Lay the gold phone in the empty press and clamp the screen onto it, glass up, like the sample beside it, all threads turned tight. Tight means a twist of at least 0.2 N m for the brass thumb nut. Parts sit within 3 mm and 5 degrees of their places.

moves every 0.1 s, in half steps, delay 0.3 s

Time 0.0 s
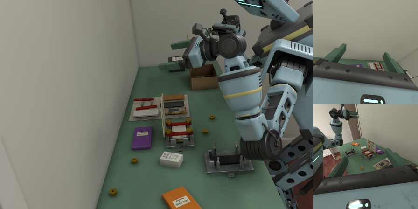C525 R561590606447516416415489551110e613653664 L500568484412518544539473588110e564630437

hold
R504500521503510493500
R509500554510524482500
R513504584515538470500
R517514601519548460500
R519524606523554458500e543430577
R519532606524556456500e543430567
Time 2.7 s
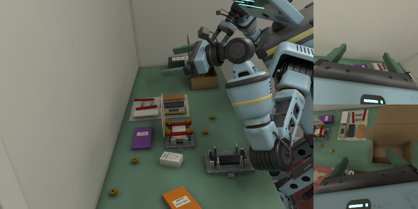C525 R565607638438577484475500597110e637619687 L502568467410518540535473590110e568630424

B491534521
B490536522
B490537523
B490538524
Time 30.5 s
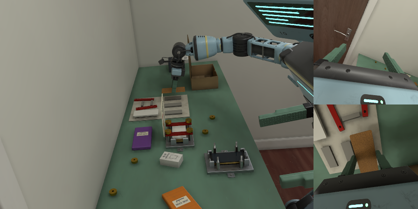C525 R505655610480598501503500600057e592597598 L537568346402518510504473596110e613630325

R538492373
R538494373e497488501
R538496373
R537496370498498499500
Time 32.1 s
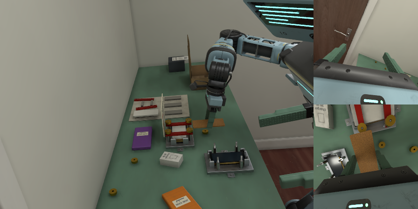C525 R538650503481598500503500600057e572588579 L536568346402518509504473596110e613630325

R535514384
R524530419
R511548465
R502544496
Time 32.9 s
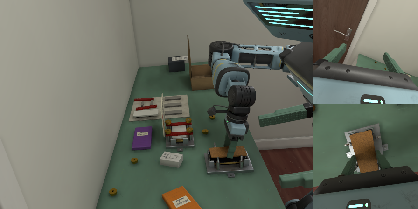C525 R548659469481598500503501600057e555591545 L536568346402518510504473596110e613630325

R497504501
R498508499502500501500
R500516500
R502522501
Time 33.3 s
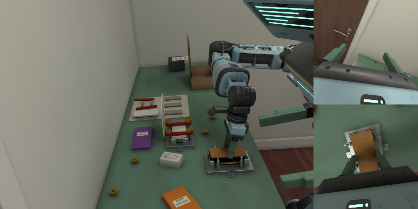C525 R548659469481598500503501600057e555591545 L537568346402518510504473596110e613630325

R500520500
R500512500
hold
hold
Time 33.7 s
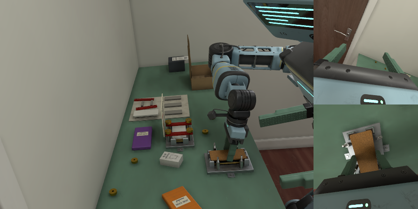C525 R548662469481598501503500600057e555593545 L537568346402518510504473596110e613630325

hold
R500500500500500500507
hold
hold
hold
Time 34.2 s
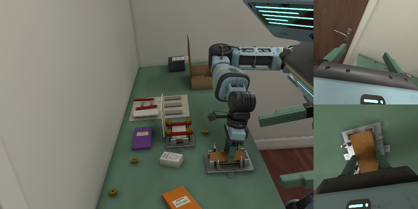C525 R548663469481598500503500600057e555594544 L537568346402518510504473596110e613630325

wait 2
R500476500
R499448502500500500506e505466504
R495420507499500502500e508446512
R489400515499500506500
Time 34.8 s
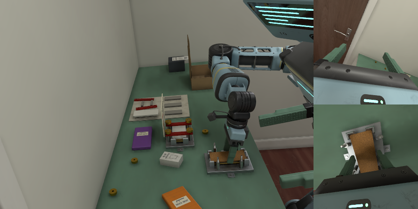C525 R548663469481598501503500600064e555594544 L536568346402518510504473596110e613630325

R478386532500500509500
R462386551500500509500
R448396569500500509500
R440410583500500511500
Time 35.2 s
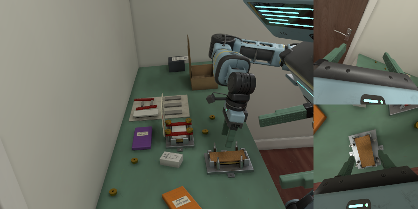C525 R546645471477597500503500600070e557584547 L537568346402518510504473596110e613630325

R431424594501502513500e543476576
R426440601501502513500e544488574
R421452605501500513500e542500569
R420464609501500513500
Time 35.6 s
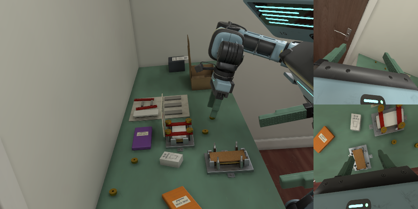C525 R534623487470595500503501600070e564575561 L536568346402518510504473596110e613630325

R419474611501500513500
R419482611501500513500
R417492610503500514500
R417502610503502514500e526522535
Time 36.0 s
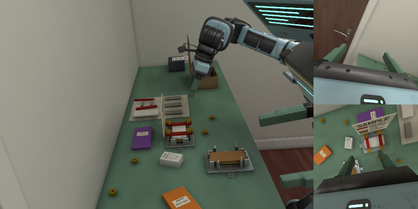C525 R518614510461592501503501600070e574574576 L537568346402518510504473596110e613630325

R418512613500502515500e525524533
R419518611500500515500e517524525
R420530609501500513500
R422542604501500513500
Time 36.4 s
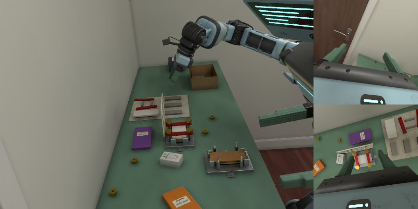C525 R500613534452588502504500600070e580579585 L536568346402518510504473596110e613630325

R424558600501500513500
R429568593501500513500
R436586581501500513500
R447602566502500512500
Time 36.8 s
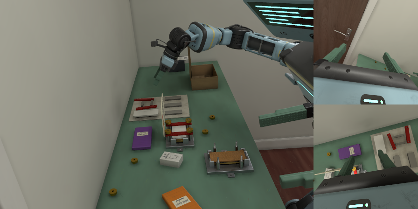C525 R481622560443582501503501600070e583588590 L536568346402518510504473596110e613630325

R461616544502500512500
R474618524500500511500e495546496
R488602508499500506500
R496572498
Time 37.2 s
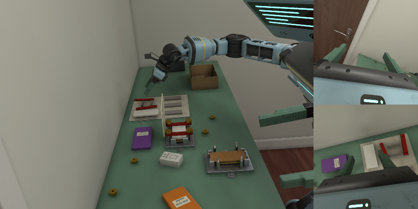C525 R471639574437578502503500600070e581596590 L537568346402518510504473596110e613630325

R502540496
R501512498
hold
hold
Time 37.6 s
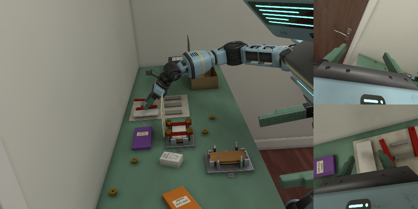C525 R469659577434575502503500600070e580604589 L536568346402518510504473596110e613630325

R499500497
hold
hold
R499500497
hold
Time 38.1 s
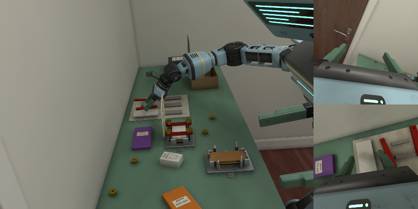C525 R469659576434575502503500600070e580605589 L536568346402518510504473596110e613630325

hold
hold
R494512498
R487522494501500498500
R481532494
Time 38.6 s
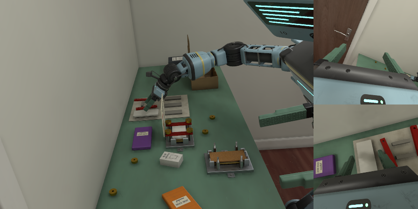C525 R468659576434575502503500600070e580605588 L536568346402518510504473596110e613630325

R481532498
R487526501
R491512500500498500483
R497504501
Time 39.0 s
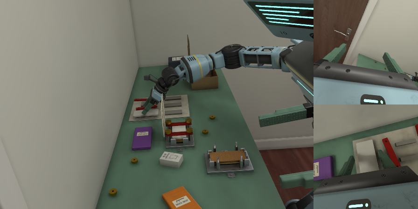C525 R465664575435576502503500600070e577607585 L536568346402518510504473596110e613630325

hold
hold
hold
hold
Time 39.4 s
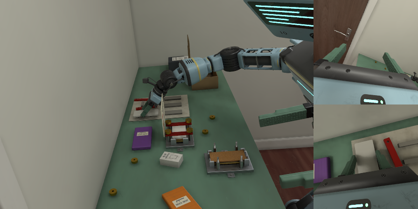C525 R464667575435576501502500600057e575609583 L537568346402518510504473596110e613630325

hold
hold
R501500503
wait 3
R502472501
R503440499
R505406493
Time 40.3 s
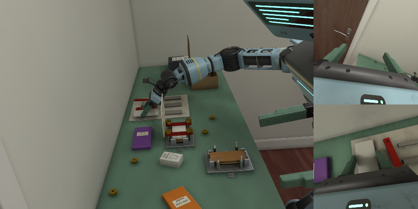C525 R464667575435576501502500600057e575609583 L537568346402518510504473596110e613630325

R512392483498500499500
R525382467
R539388451e524442521
R551398433e522446519
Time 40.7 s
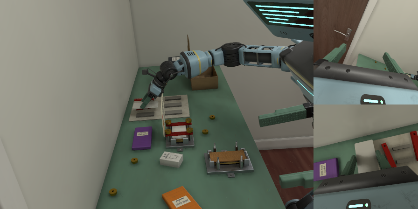C525 R465652575435576502502500600057e577604585 L536568346402518510504473596110e613630325

R561414420
R568426409
R571440402
R574454399
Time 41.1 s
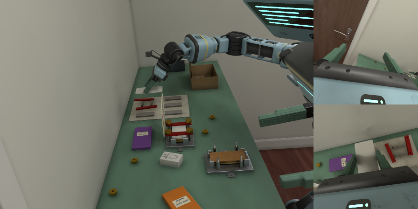C525 R474629563435576501503500600057e581593589 L537568346402518510504473596110e613630325

R578464396
R579476393e489474484
R578484390e484470478
R581494389e475470467
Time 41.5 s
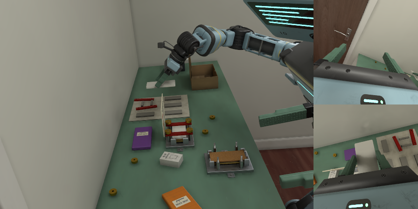C525 R489617542435576502503500600057e584587591 L536568346402518510504473596110e613630325

R581502389
R581510389
R580520391
R579530393e452482431
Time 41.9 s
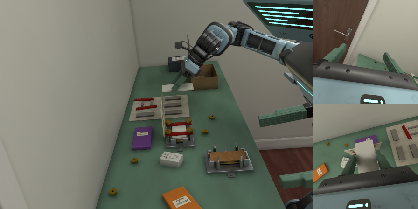C525 R507614519435576502503500600057e581581587 L537568346402518510504473596110e613630325

R577538394e449482417
R574550399
R570564404
R563580414
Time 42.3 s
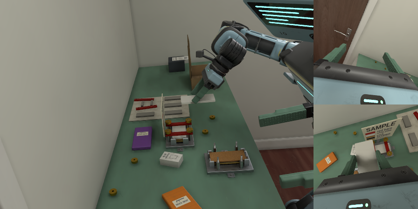C525 R524618496435576502503500600057e571577574 L536568346402518510504473596110e613630325

R556594426e459538399
R542606444e468552414
R528610460e477564433
R513594480e485558463
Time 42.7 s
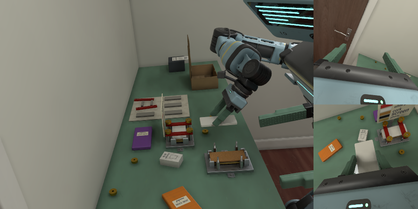C525 R538633477435576502503500600057e560579553 L536568346402518509504473596110e613630325

R505568493500500500500e493542482
R502538501e498522490
hold
hold
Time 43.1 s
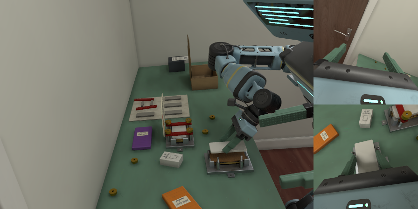C525 R544656469435576502503500600057e554593539 L536568346402518510504473596110e613630325

hold
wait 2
R498504499
R496508498
R498516499
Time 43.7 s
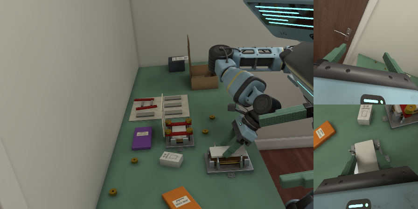C525 R544657469435576502503500600057e554594538 L537568346402518510504473596110e613630325

R501518498
R501512498
R500504500
hold
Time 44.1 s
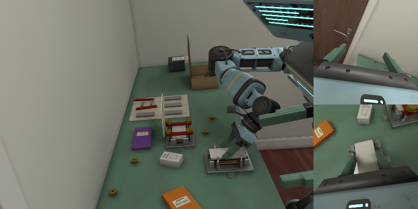C525 R544660469435576502503500600057e554595538 L536568346402518510504473596110e613630325

hold
R500500500500500500510
R500500500500500500507
hold
hold
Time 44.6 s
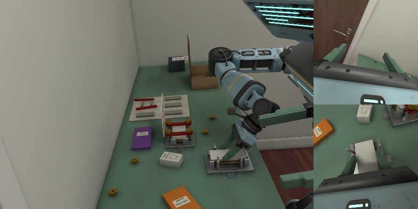C525 R544661469435576502503500600057e553596538 L537568346402518510504473596110e613630325

hold
hold
R500456500
R497418507
R476432546e516450568
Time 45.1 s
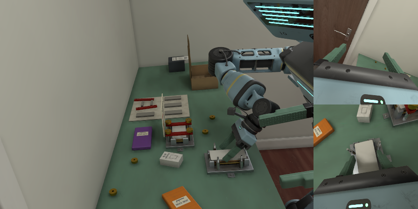C525 R544661469435576501503500600064e553596538 L537568346402518510504473596110e613630325

R449470591500498500463e531474614
R436492616e546486640
R437498621500496500500e558498637
R435498620e570504631
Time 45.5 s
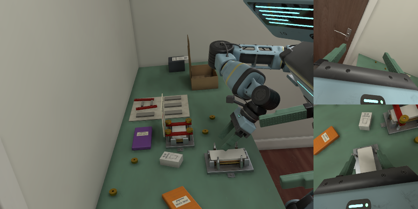C525 R542649473435576502503500600064e555589544 L537568345402518510504473596110e613630325

R435500620500496500500e577506614
R435500620e579508600
R437500619501496503500e579510584
R437502619501496503500e574508569
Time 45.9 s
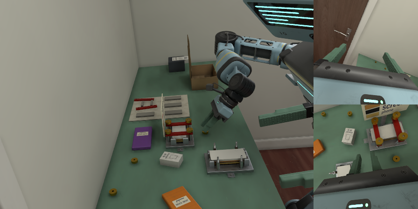C525 R528648498435576500500500600027e568588573 L537568346402518510505473596110e613631325

R437502619500496500500e567508556
R437502619500496500500e558508543
R435502620502496501500
R436502618502496501500
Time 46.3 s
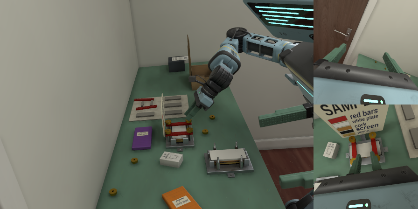C525 R514649524435576498497500600027e585589592 L536568346402518510504473596110e613631325

R437504619500496500500
R438504617499496502500e513506510
R438504617501496503500e499504502
R437506619502496501500e485504494
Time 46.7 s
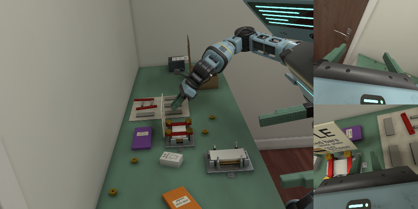C525 R500649549435576496494500600027e595592599 L537568346402518510504473596110e613630325

R438510617500496500500
R439514611500496500500
R447524597
R468540558502498501500
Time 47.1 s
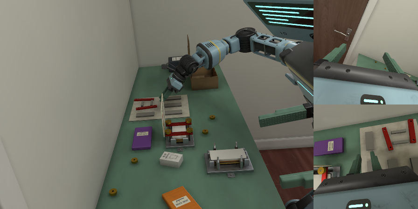C525 R487651575434575494491500600027e596593600 L537568346402518510504473596110e613631325

R489552519
R498536499
R500512496
hold
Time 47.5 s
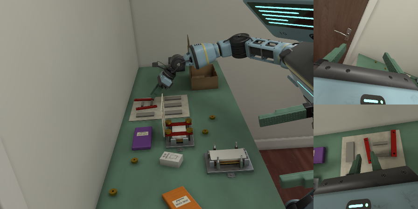C525 R476656595434575493490501599027e588599595 L536568346402518510504473596110e613630325

hold
R473514501
R452530501500498500500
R458540497
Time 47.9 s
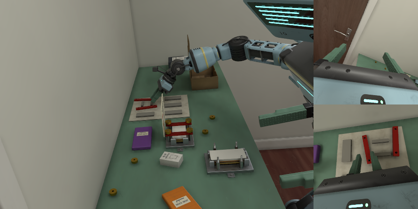C525 R476660595434575493489500599027e587601595 L537568346402518510504473596110e613630325

R479536498
R494524499
R497512501500500500485
hold
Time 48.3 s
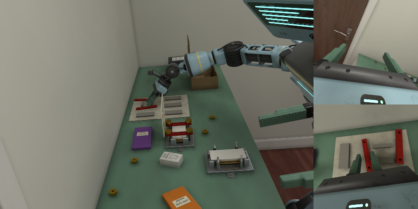C525 R469666595434575492488500599027e580606588 L536568345402518510504473596110e613630325

hold
hold
hold
hold
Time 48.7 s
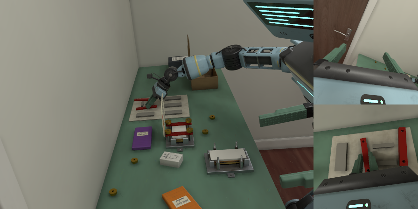C525 R468669595434575492488500599017e578608586 L537568346402518510504473596110e613630325

R500472500
R504446495
R529442478500494500500
R558456457500486500500
R578464440499478502500e575464559
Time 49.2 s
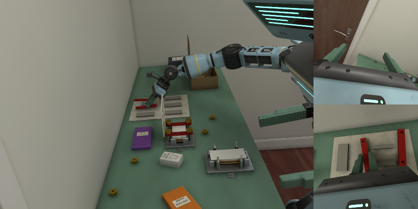C525 R468665595434575492488500599017e578607587 L536568346402518510504473596110e613630325

R589466421499474502500e575468552
R594470408498470499500
R593472401499468497500
R591476400499466497500
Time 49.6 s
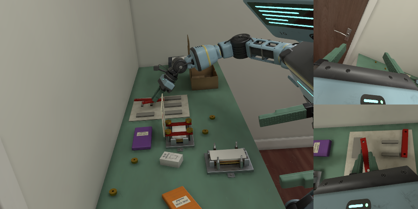C525 R481656585435574485477500597017e590599596 L537568346402518510504473596110e613630325

R590480398500464500500
R589482395500464500500
R588484392498464499500
R586484391498462499500e518496508
